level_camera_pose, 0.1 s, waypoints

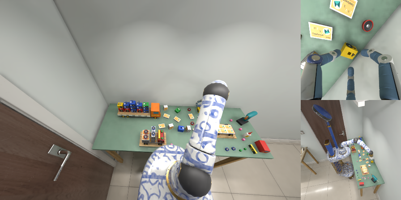R 470 732 558, 0 98 20, -1 -20 98, 58, tips 0 -37 147, 32 18 147, -32 18 147. Base. Camera 799, 0 75 66, 100 0 0
R617683390500598520499480598058t500500500i500500500m500500500 B500500500

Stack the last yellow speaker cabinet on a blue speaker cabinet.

R617688390500598521499479598057 B500501500
